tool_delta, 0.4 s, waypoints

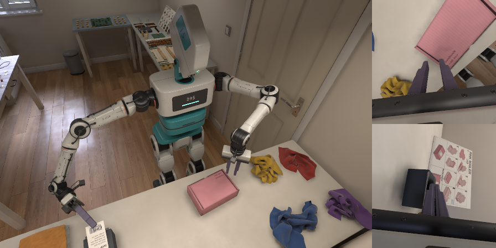R -392 951 334, 78 24 -58, 11 -96 -25, 0. L 256 897 583, 2 100 -3, -96 3 29, 28. Base. Camera 1054, 1 69 72, 100 -2 0

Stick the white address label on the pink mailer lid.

R548541487500500500499 L500500500500500500500 B500500500
